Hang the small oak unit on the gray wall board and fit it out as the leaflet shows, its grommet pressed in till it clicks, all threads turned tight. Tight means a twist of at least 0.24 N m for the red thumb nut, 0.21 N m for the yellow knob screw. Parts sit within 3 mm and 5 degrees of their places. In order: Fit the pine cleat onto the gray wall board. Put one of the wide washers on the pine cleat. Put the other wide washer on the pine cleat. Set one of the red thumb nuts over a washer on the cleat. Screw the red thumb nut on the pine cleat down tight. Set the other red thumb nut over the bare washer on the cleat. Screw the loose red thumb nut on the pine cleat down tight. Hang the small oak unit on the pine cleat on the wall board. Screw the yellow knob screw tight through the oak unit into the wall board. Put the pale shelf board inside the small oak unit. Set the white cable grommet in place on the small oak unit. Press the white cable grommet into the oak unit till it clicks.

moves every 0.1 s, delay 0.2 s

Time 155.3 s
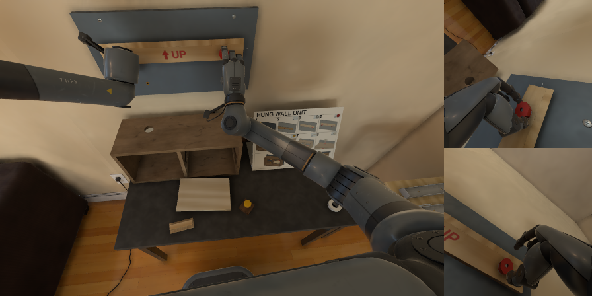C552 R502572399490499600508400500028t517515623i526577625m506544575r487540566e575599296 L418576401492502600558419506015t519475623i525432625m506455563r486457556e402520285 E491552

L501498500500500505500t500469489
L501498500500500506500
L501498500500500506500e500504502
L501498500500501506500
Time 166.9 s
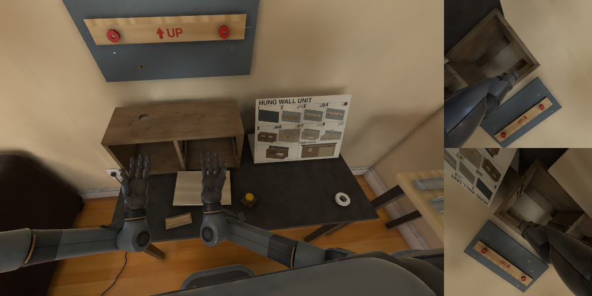C552 R491622333495412547491548587028t558603574i533643596m506653601r478645597e567622256 L424622326495412547509453412029t560397574i533357596m506347601r478356597e384585258 E491552

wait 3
R499497518500500501500 L499500517499501500500
R498495536 L498501535
R497496543 L498501542
R496499543499500500500 L497500542499500500500
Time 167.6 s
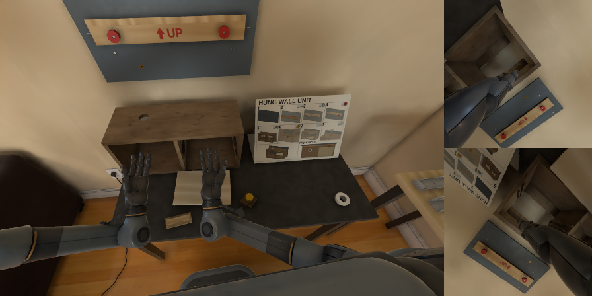C552 R491621341496412547490547588028t558603574i533643596m506653601r478645597e565622261 L424622334496412547509453412029t560397574i533357596m506347601r478356597e386586261 E491552

R495499542 L496499541
R496499541 L496499540e512500518
R496500542 L496500541e514501519
R496501542 L496500541e515502517
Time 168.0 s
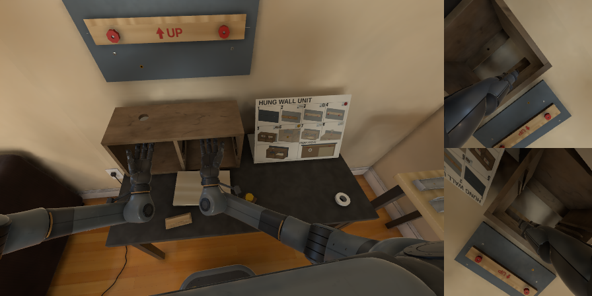C552 R489620359496412547490547588028t558603574i533643596m506653601r478645597e558619272 L422622352496412547509453412029t560397574i533357596m506347601r478356597e391587268 E491552

R496500542 L496499540
R496499539 L496498538499500499500
R496496530 L497496529
R498494521 L498493519
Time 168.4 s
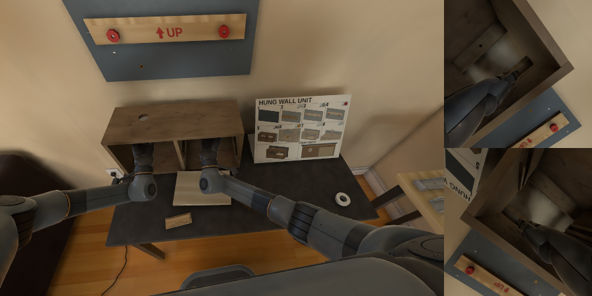C552 R487620377496412547490547588028t558603574i533643596m506653601r478645597e549614283 L420622369496412547508453412029t560397574i533357596m506347601r478356597e399588275 E491552

R499490510 L499490509
R500488503 L500489502
R500492500 L500492500
L501497500
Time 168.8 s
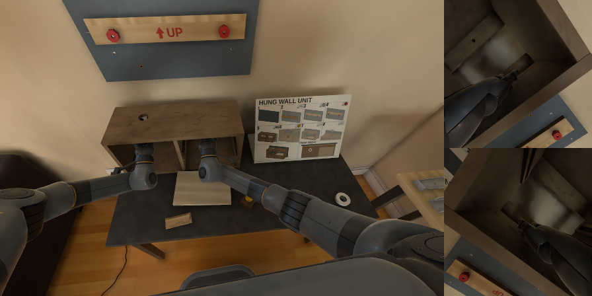C552 R486616383496412547490548587028t558603574i533643596m506653601r478645597e547611287 L420618375496412548508452413029t560397574i533357596m506347601r478356597e399587277 E491552

Rt499501500
R500500499
Rt501500500
Rt501500500 L500499499
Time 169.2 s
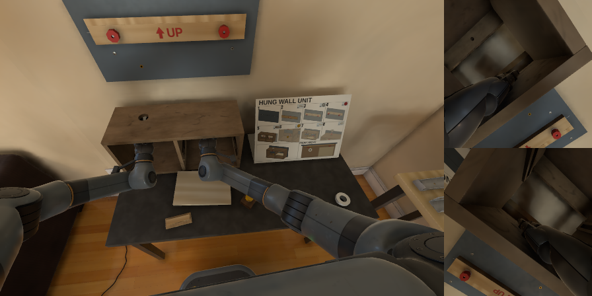C552 R486615383496412548490548587028t558604574i533643596m506653601r478645597e548612286 L420617375495412548508452413029t560397574i533357596m506347601r478356597e399586277 E491552

R500496500501500500500 L500497499501500500500
R500493499502500500500t501499500 L500493499502500501500
R500491499503500500500 L500491499503500501500t498499500
R500487498504500500500t500500501 L500488498504500500500i500501501
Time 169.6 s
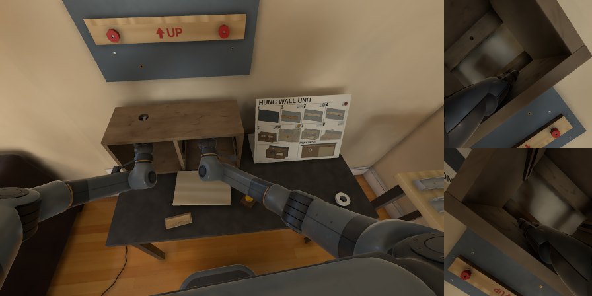C552 R487615383496412547490547588028t558603574i533643596m506653601r478645597e548612286 L420617374496412547508453412029t560397574i533357596m506347601r478356597e398586276 E491552

R501481497503500500500 L500482497t498499500
R501474496503500500500t499500500r500499501 L501475496503500501500t499500501i500501502
R501467494t500500501 L501467494t500501501i500501502m500503503
R501464493503500500500t501500500i500498503m500497503 L501463493m500503504r500503503
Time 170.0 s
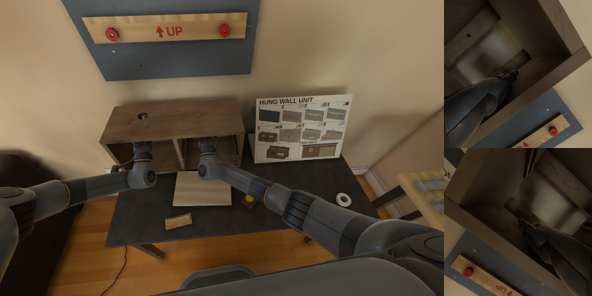C552 R487610381496411545490545589029t557603574i534644594m506655599r478646595e550612285 L420613373495411545508454411030t559397573i534356594m506345599r478354595e397584274 E491552

R501461493t500500501m500497503r500497503 L502461493503500501500i500503503m500503504e486478499
R501459493t501500500i500497504m500497504 L502460493t499500500r500503504
R502458491t501499500i500498502r500497504 L502458491t498500500i500503504m500504504r500503504
R502457489m500497504r500497504 L503458489t498499500r500504504
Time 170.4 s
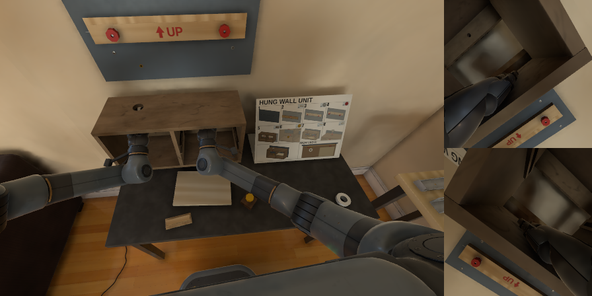C552 R487597380497411544489545589029t558603574i533644595m506654600r478645595e556612283 L420599371495411545508455411029t557397574i533356595m506345600r478354595e390575273 E491552

R501456488t498501500m500496504 L502457488t501500500i500503504m500504504r500503503
R501457488t494502501i500497503m500497504 L502457488i500502503m500504505r500504504
R501456488t495502501i500497503m500496504 L502457488t500500501i500502502m500504505e489478492
R501456488t498500501i500497504r500497504 L503457488t501500500r500504505e490477492
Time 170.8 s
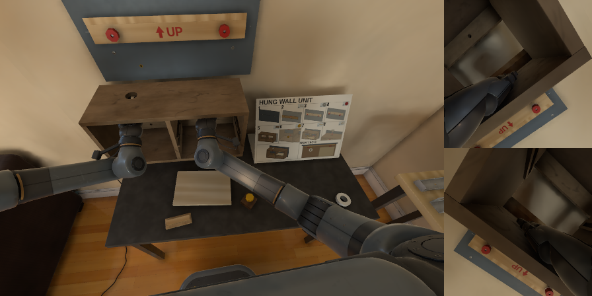C552 R487582376496410544490545589029t559603574i533644595m506654600r478645596e559614282 L421584368495411545508455411029t557396574i533356595m506346600r478355596e383566269 E491552

R502457488t499500500i500497504 L503457488m500505505
R502457488r500497503 L503457488t501501500i500503503
R501456488t499500500i500497503 L502457488t501501500i500504504m500505505
R501459488t501499500m500497504 L502460489t500501500
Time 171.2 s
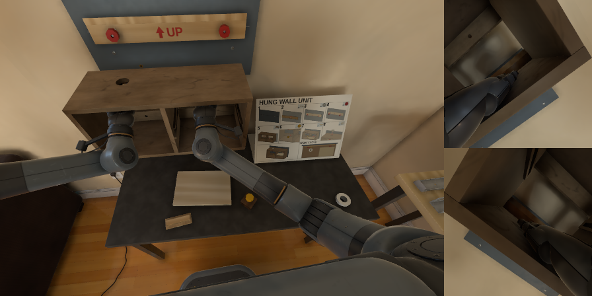C552 R488566373496410544490545589027t556604574i533643596m506653601r478645597e559614280 L421568364495411545508455411028t558396574i533357596m506347601r478355597e379557264 E491552

R501473491t502499500 L502472492m500505506
R502487494t504499500m500497504r500497503 Lt502501500
Lt504501500
R501494498 Lm500504505
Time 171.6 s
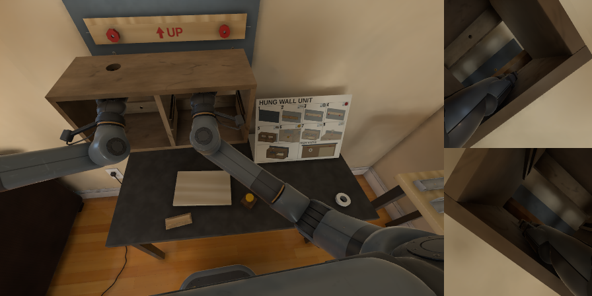C552 R488557370497410544490544589027t556604574i533643596m506653602r478644597e557615280 L422559362495411545509455411028t556397574i533358597m506347602r478356597e377553261 E491552

Rm500497503 Li500503503
Rt501499500 Lt500500501m500504504
R501492495 L501492495i500503504m500503503
R501488496e500495503 L501488496t498500501e501492502
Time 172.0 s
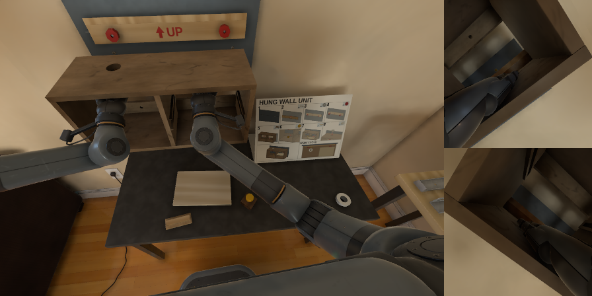C552 R488557370496410544490544589028t559603574i533643596m506653601r478644597e557615280 L422559362496411545508455411028t560397574i533358597m506347602r478356597e377553260 E491552

R501482497t501500500e500488503 L501482497503500501500m500504504e501486503
R501475496t501500500e500481503 L501474497t498499500e501482502
R501469495e500478503 L502469496i500503503r500503503e500479501
R502467495t501499500e500478503 L502468496m500503504e500478500
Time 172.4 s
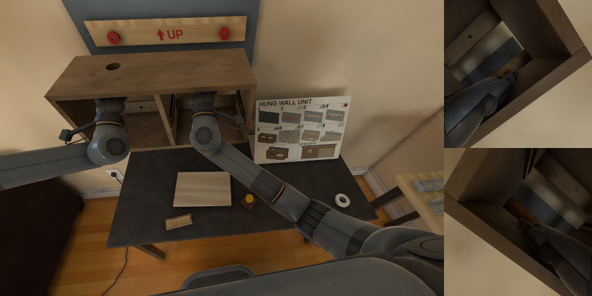C552 R488556370497410544490544589028t558603574i533643596m506653601r478644597e557615280 L421558362496411544508455411028t558397574i533358597m506347602r478356597e377552260 E491552

R501469496e500478503 L502469496e500478500
R501473497t501499501e500478503 L502472496r500503502e501479501
R501474497e501478502 L501473497m500503503e501480502
R501472496t503499501e501478502 L501472497m500502502e501479502
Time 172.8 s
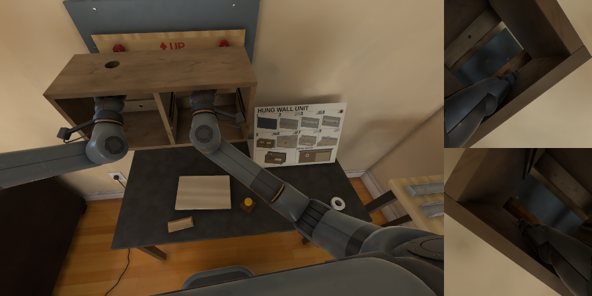C552 R488555370497410544490544589028t558603574i533643596m506653601r478644597e556615280 L422557362496411545508455411028t559397574i533357596m506347602r478356597e376551260 E491552

R501473496t500500501e501478503 L502472496r500504504e501479502
R501473496e501478503 L502473496m500504504r500503503e501480501
R501474496t499500500e501478503 L502474496e501481502
R501473496t501500500e501478503 L502473496e501480501
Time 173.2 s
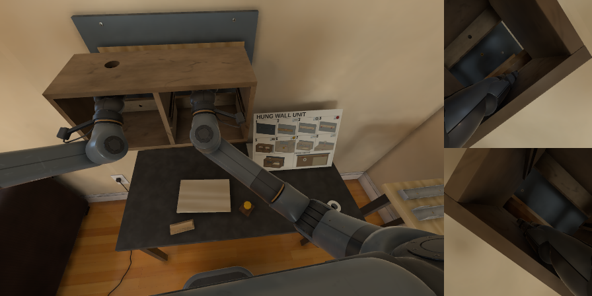C552 R488555370496410544490544589028t559603574i533643596m506653601r478644597e556615280 L421557362496411544509455411028t558397574i533357596m506347601r478357597e376551260 E491552

R501475496t499500499e501478502 L502475496e501481502
R501480495e502479501 L501480496r500502503e501483503
R502487495t499500500 L501487496
Rt499500500r500498503 Lr500502504
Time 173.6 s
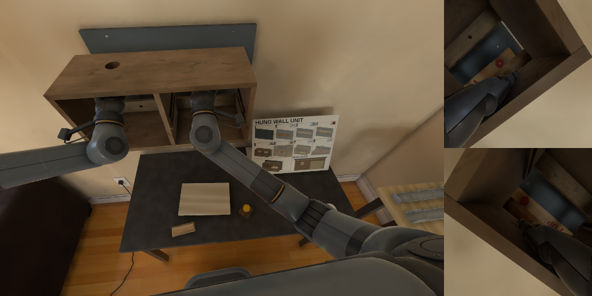C552 R488556370497410544490544589028t557603574i533643596m506653601r478644597e557615280 L421558362496410544508455411028t558397574i533357596m506347601r478357597e377552261 E491552

Rt502500500 Lr500503504
R501492497t501500500 Lr500502503
Rr500498503 Lr500501502
Rt501499501r500497503 Lr500502502
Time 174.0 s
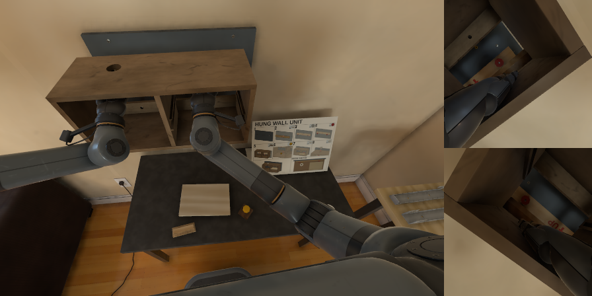C552 R488557370497410544490544589028t558604573i533643596m506653601r478645597e557615279 L421559362496411545508455411028t558397574i533357596m506347601r478356597e377552260 E491552

Rt501500501r500496504 Lr501504504
Rr501495505 L502492496r501506506
Rr500498502 Lr500502501
Rt501499500m500497504r500498503
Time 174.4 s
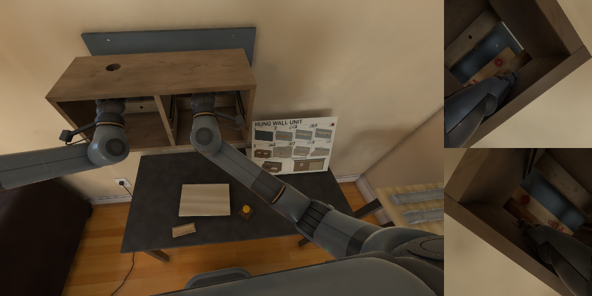C552 R488557370496410544490544589028t560603574i533643596m506653601r478644597e557615280 L421559362496411545509455411027t558397574i533358597m506348602r478357599e377552261 E491552

Rr500498502 Lm500502503r500501500
R507486496t500500501 L507486497r500501500
R516477497502501500500t499500500m500498502 L515476498502501500500t499501500i500502502r500501499
R519473499502501500500m500498502 L519472501m500502502r500501499
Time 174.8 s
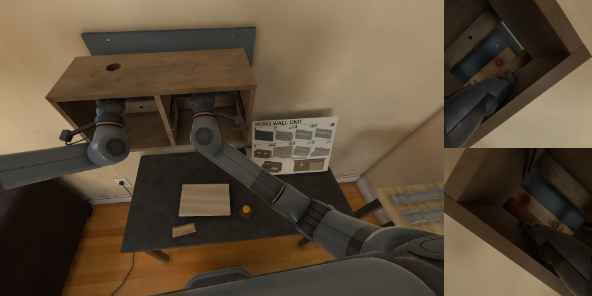C552 R489556370496410544490544589028t558603574i533642597m506653602r478644598e558615279 L422558362496411545509455411028t558397574i533358597m506347602r478357598e377552261 E491552

R516476502r500499501 L517476504t500501500r500501498
R510483508t501500500m500497502 L510483509t500501500
R502489513502500500500t503499500r500499500 L502489513t502501500
R499492510r500499500 L498492511t503501500r500500498
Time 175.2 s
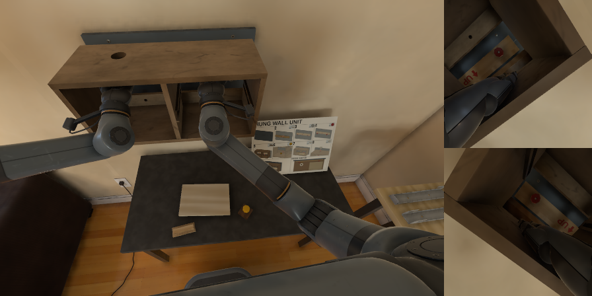C552 R494549373497410544491544589027t557603574i533642597m506653602r478644598e558614281 L428551366496411545508455411028t555397574i533357596m506347601r478356597e378551265 E491552

R499492502t500500501i500498502r500499500 Lt502500500r500497496
Rt499500501r500499500 Lt504501500m500503503r500501501
R503491493502500500500m500498503r500499499 Lt501500500r500501503
Rt499500500r500500498 Lt501500500r500499501
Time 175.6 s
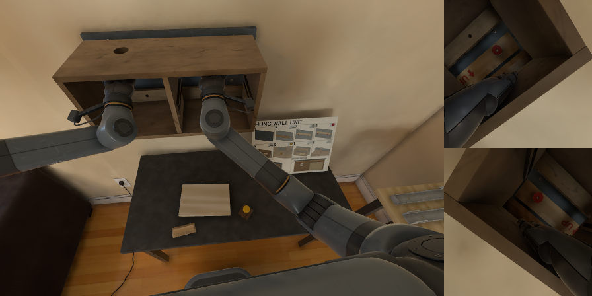C552 R494549377497411545491545589027t558603574i533643596m506652601r478644598e558613282 L428551369496411545507455411028t556397574i533357596m506346601r478355593e380552266 E491552

Rt501500500i500498503r500501497 Lr500500502
R500493497m500497504r500501497 Lt502500500m500504504r500501502
Rt501500500r500501496 Lt501500501i499503504m500504505r500501502
Ri500498502r500502495 Lr500501502
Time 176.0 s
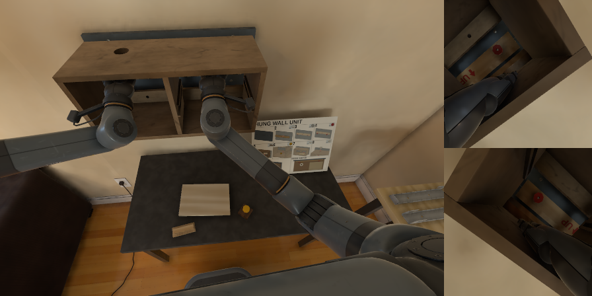C552 R494549377497411545491545589028t558603574i533643596m506653601r478645597e558613283 L428551369496411545507455411028t557396573i533357595m506346600r478355595e379552266 E491552

Ri500498503r500503493 Lt501501501m500505505r500502502
Rt501499500r500501498 Lt502501500i499504505m500505506r500502503
Ri500498503m500496504r500498503 Lt501501500r500502502
Rt500499500i499496504r500498504
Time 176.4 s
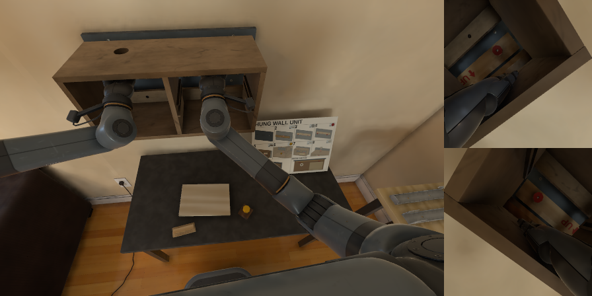C552 R494549377497411545490545589029t558603574i533644596m506654601r478647591e558613283 L428551369496411545507455411029t559397574i533357596m506347601r478355596e379552266 E491552

Rt501500500i499495505r500498504 Li500503504
Rt500500501m500496504r500498504 Lt500500501m500504504
Ri500498502r500499502
Rt500499500m500496504
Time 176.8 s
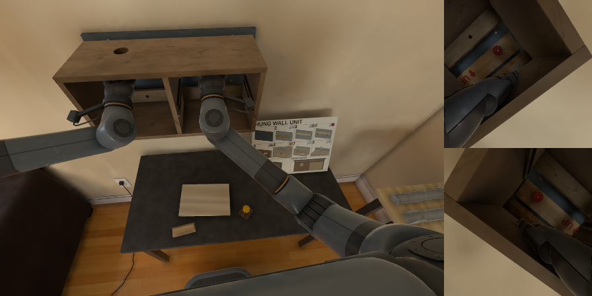C552 R494549377497411545491545589028t558603574i533643596m506653601r478645596e558613283 L428551369496411545508454411028t558397574i533357597m506347602r478356598e379552266 E491552

Rt501499500m500496505r500499501 Lt500501500m500504504
R501494497t500500499 L501493497t501500500i499503503
R501495499503500500500t500501500 L500494499t500500499i500502502r500500499
R501495500 L501495500504500500500r500500499
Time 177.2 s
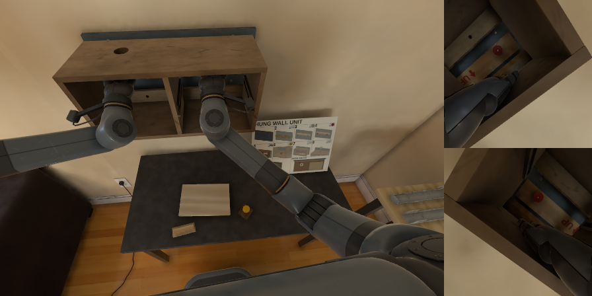C552 R494549377497410544491545589028t557603574i533643596m506653601r478645596e557613283 L428551369496411545508454411028t558397574i533357597m506348602r478356598e379552266 E491552

R502494500 L501495501r500500499
R502495500t501499500 L502495500503501501500t499500500i500502501m500503504r500500498
R502495499503500499500r500498502 L502494499t502501500r500500497
R501494499t501499501 L501493499i500503502r500499496
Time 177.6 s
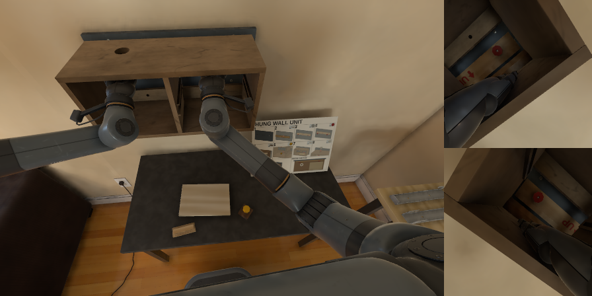C552 R494550379497410544490544589028t558604573i533643596m506653601r478645596e558612284 L428552371496410544508456411028t557396574i533357596m506347601r478356597e380553267 E491552

R501492500i499497503 L500492500503500500500i499504504m500503504r500499496
R501492501t503498501 L500492501t504501501i499504504m500503503r500498495
R501492501t500499500 L501493501m500503503r500499500
R501492501i499497504r500498503 L501493501i499503504m500505505r500499501
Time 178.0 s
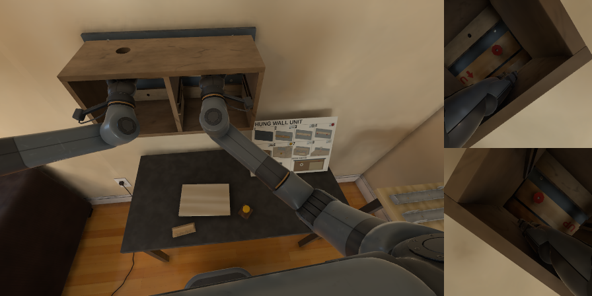C552 R494550381497410543491543590028t558603574i533643596m506653601r478645596e558611285 L428552373496410543507456410029t557397574i533357595m506346600r478354593e381554269 E491552

R501492500t503499500 L500492501t499500500m500504504r500499501
R501493500 L500492500t498500500m500505505r500503504
R501493500t505498500 L501492500i499504504m500503503
R501493499t501500500r500499501 L501494499t498500500i499503504m500503502e503497505
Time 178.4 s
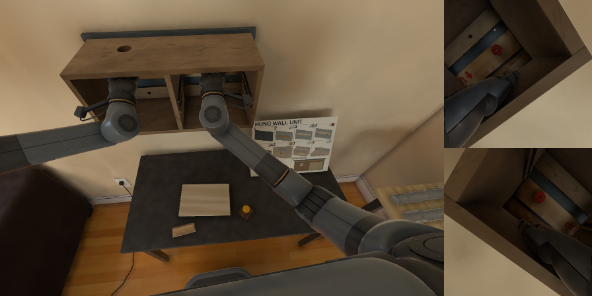C552 R494550383497410543491543590028t557603574i533643597m506653602r478644597e557610287 L427552376496410544507456410028t558397574i533358596m506347602r478353593e382554270 E491552

R501495498t499500500m500496504 L501495498t500500501m500503502
R502497497 L501496497t500499500m500503501r500500501
R502497496t498501500 L501496496i500502503m500502500
R501497496i500498503m500496504 L501497496t499500500m500502500r500501502
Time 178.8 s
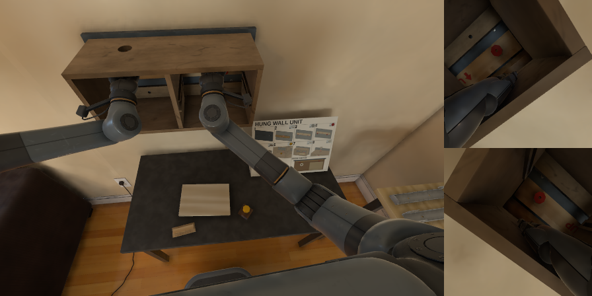C552 R494551384497410543491543590028t557603574i533643597m506653602r478644597e558610287 L427553377496410544507456410028t557397574i533357597m506347602r478355596e383554271 E491552

R500497495r500498502 L501498496i500503503m500503501
R501498495t497501500 L501498496i499505505m500500498r500501501
R501497496t496501500i499494505 L501498496m500499498
R502495496i499494506 Lt499500500i499504504m500502503r500501501
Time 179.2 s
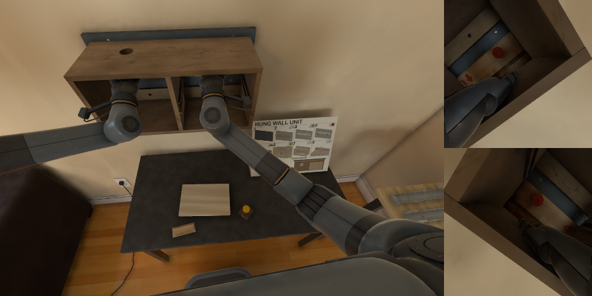C552 R494554385497410543491543590028t556604574i533643596m506653601r478645596e558610287 L427556377496410543507456410028t556396574i533356596m506347599r478354596e383555271 E491552

Ri499495504 Lm500500502r500503503
Rt499500501i499497503 Lt498499500m500500502
Rt499500501 Li499504505m500501503r500503504
Ri499496504m500495505 Lt497499500
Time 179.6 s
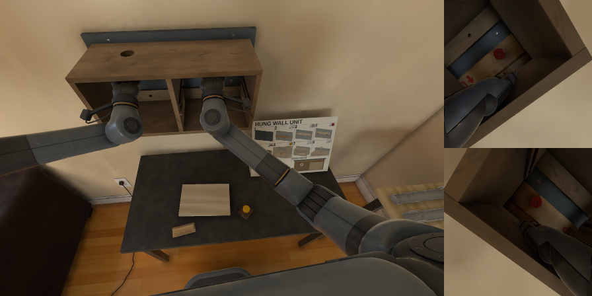C552 R494555385497410543491544589027t554604574i533643596m506653601r478645597e558610287 L427556377496410543507456410028t555396574i533357595m506346599r478355595e383555272 E491552

Lt496499500r500504504
Rt499500500r500497503 Li499505506m500503504r500503503
R501492495m500494506 L502492495r500503503
Ri499496505m500494507 Lm500503504r500504504
